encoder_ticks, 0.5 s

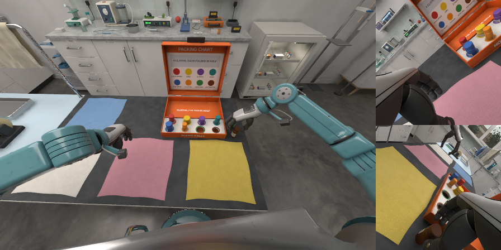R joints 38 54 -29 99 89 -76 -52, 460 -277 61, 0 0 -100, 24 97 0, 41, tips 15 19 125, 21 75 125, 4 75 125. L joints 53 54 -60 140 31 -91 69, 416 188 103, 1 0 -100, -100 7 -1, 50, tips 15 -14 124, 21 -79 125, 4 -79 125. Torso joints 277. Base. Head -8 52. Camera 155 -10 525, 61 -9 -79, -14 -99 0
2482,2666,1713,3180,3065,1185,1456,41,15,19,125,21,75,125,4,75,125,2654,2662,1365,3646,2405,1016,2828,50,15,-14,124,21,-79,125,4,-79,125,277,0,0,2048,1958,2639

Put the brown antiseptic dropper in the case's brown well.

2481,2666,1714,3180,3065,1185,1455,24,15,27,125,21,65,125,4,66,125,2654,2662,1365,3646,2405,1016,2828,50,15,-15,124,21,-79,125,4,-79,125,277,0,0,2048,1957,2639
